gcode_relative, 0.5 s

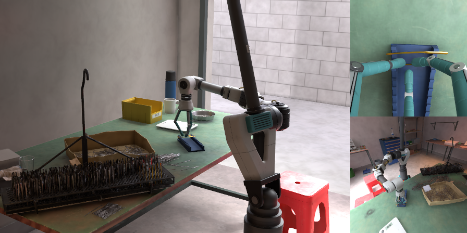R 767 -264 41, 0 1 -100, -80 -60 -1, 13, tips 0 -13 199, 11 6 200, -11 7 199. Base. Camera -1056 1459 843, 72 -65 -27, -67 -74 1

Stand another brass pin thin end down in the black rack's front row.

G91 G1 X-0.3 Y0.2 Z-5.1
